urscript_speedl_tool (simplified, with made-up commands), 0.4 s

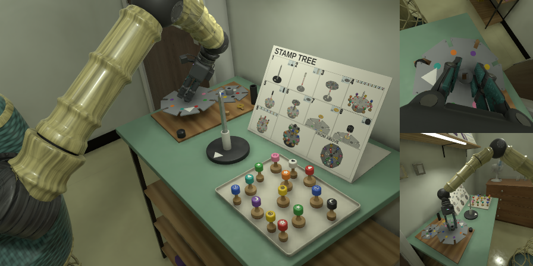R -153 666 1321, -58 81 10, 18 0 98, 31. Base. Camera 779, -8 54 84, 99 15 0

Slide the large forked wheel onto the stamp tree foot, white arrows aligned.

speedl(in_tool([0.040, -0.109, -0.211, -0.33, 0.00, 0.46]), a=5)
rq_move(206)
set_base([0.000, 0.000, 0.000])
